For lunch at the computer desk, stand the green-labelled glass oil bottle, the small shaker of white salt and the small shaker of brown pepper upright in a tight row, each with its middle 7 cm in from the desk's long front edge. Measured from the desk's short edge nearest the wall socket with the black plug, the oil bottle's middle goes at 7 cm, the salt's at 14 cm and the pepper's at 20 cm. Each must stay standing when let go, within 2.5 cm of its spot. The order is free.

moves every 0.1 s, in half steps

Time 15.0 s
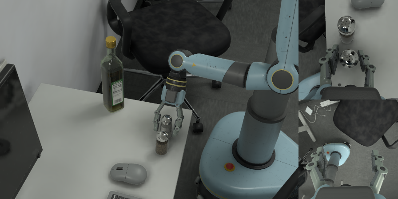C546 R531726676499600500540500591104e600696646 L517770486481582446405500532056e597704485

hold
hold
hold
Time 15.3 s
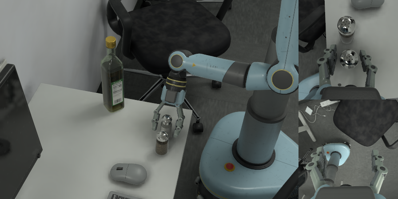C546 R531726676499600500540500591104e600696646 L517770486481582446405500532059e597704484

L505486511500502500515
L509470524498504501500
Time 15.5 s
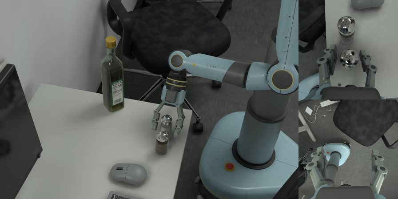C546 R531726676499600500540500591104e600696646 L517769486481582446406500533059e598704485

L514450544495510503500
L515438559491518504500
